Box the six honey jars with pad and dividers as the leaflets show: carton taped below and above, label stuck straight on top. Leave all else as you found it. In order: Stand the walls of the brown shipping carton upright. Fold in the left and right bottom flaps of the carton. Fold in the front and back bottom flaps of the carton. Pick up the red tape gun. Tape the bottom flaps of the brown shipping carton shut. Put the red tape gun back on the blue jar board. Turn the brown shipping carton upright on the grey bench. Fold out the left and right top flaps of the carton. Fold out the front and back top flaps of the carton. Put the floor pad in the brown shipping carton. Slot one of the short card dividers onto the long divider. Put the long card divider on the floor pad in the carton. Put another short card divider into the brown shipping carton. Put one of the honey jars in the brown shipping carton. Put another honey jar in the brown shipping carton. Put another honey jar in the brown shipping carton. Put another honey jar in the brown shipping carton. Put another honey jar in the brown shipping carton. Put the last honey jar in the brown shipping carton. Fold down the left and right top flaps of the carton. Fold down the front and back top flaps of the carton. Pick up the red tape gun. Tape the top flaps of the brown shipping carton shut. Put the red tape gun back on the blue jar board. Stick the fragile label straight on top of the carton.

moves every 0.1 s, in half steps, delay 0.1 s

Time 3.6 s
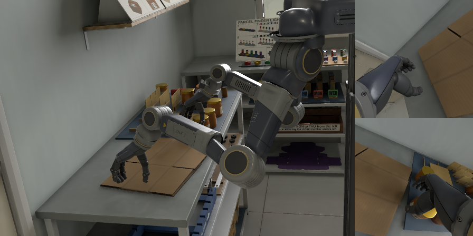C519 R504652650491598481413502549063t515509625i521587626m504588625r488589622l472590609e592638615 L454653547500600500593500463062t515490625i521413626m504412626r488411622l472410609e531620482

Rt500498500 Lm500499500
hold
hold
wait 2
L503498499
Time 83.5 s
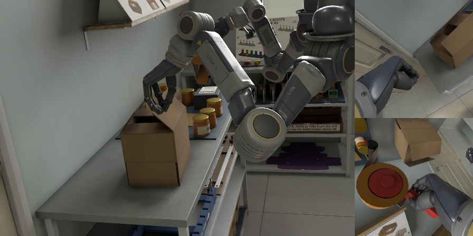C519 R511565635415500552459562433016t515532624i523564626m505562625r488560622l473559609e591606660 L485588513500600500593500462000t512455622i522450626m504448625r488449622l473447609e537589453

B499540495
B500536496
B500532497
B500527497
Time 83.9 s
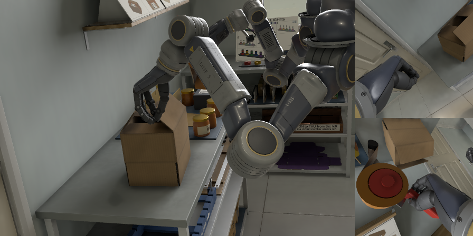C519 R509565619415500553458562433016t515532624i523564626m505562625r488560622l473559609e589606643 L481588497500600500592500461000t512455622i522450626m504448625r488449622l473447609e532589436

B500522498
B500517498
B499512498
B499508499
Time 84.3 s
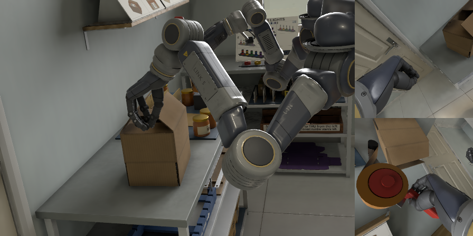C519 R507565610416500554458562434016t516532624i523564626m505562625r488560622l473559609e587606633 L478588488500600500592500460000t512455622i522450626m504448625r488449622l473447609e529589427

hold
Rt501537482l500499500
hold
hold
